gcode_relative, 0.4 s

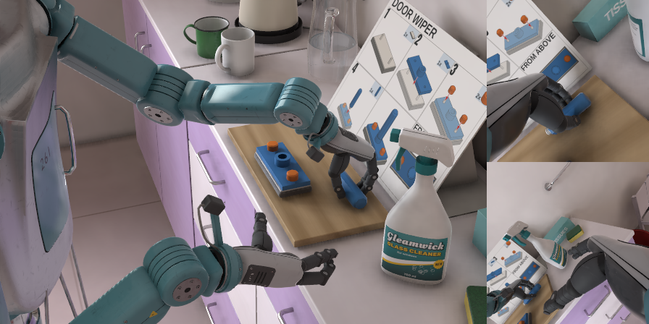R 520 -157 956, 36 91 -21, 85 -41 -33, 96, tips 15 -12 123, 21 106 124, 4 106 125. L 651 126 836, 0 0 -100, -96 -28 0, 24, tips 16 -27 124, 22 -66 125, 4 -66 125. Base. Camera 431 -1081 1710, 2 83 -55, 100 -3 -2

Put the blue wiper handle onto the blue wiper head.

T1 G91 G1 X1.9 Y18.4 Z-2.0 A-2.2 B-0.9 C3.1 S92.8
T1 M100 (thumb) 0.0 5.0 1.0
T1 M100 (index) 0.0 -5.0 1.0
T1 M100 (middle) 0.0 -5.0 0.0
T2 G91 G1 X0.2 Y-0.2 Z30.2 A-1.9 B-0.6 C0.5 S9.5
